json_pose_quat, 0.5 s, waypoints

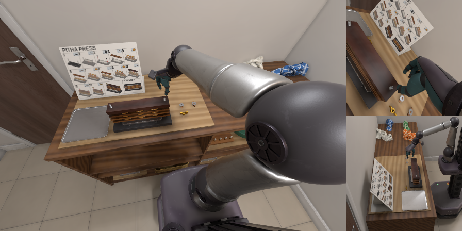R 488 108 186, 1 1 -100, 90 44 1, 23, tips 15 20 124, 15 73 125, 6 44 74, -10 41 66, -21 39 60. Base. Camera 14 141 599, 60 -11 -79, -17 -98 0
{"arm": {"position": [0.488, 0.108, 0.186], "rotation": [0.001, -0.531, -0.847, -0.007], "gripper": 0.023, "thumb": [0.015, 0.020, 0.124], "index": [0.015, 0.073, 0.125], "middle": [0.006, 0.044, 0.074], "ring": [-0.010, 0.041, 0.066], "little": [-0.021, 0.039, 0.060]}, "base": [0.000, 0.000, 0.000]}

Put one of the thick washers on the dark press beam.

{"arm": {"position": [0.516, 0.018, 0.095], "rotation": [-0.002, -0.373, -0.928, -0.011], "gripper": 0.010, "thumb": [0.016, 0.032, 0.122], "index": [0.017, 0.062, 0.123], "middle": [0.006, 0.044, 0.073], "ring": [-0.010, 0.041, 0.065], "little": [-0.021, 0.039, 0.058]}, "base": [0.000, 0.001, 0.000]}
